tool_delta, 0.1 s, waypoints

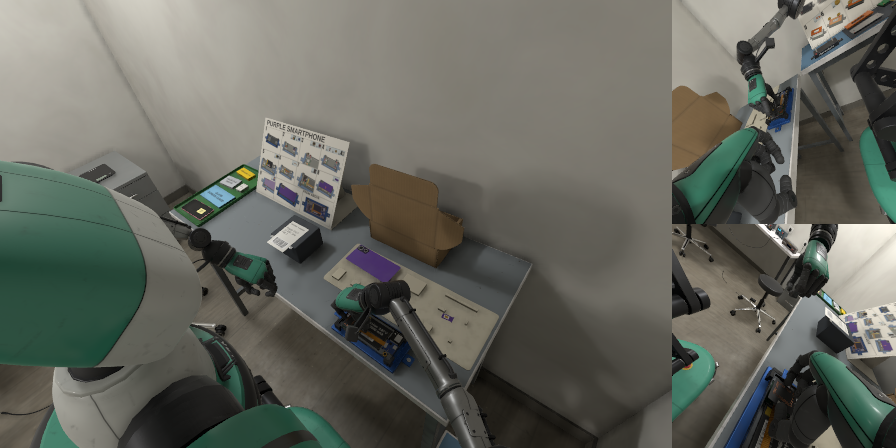R -61 730 423, -2 100 1, -76 -2 64, 15, tips 17 26 106, 18 67 108, 7 44 65, -10 42 58, -22 41 53. L -289 689 496, 13 99 -4, -95 13 27, 8, tips 17 -31 106, 18 -63 107, 6 -44 74, -10 -40 66, -21 -39 60. Base. Camera 760, -9 67 73, 99 14 0

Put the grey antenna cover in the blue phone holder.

R499500503501496498496t500501499i500496499m500500500r500499500l500500500 L500500500500499500499t500500501i500500500m500500500r500500500l501500500 B500500500
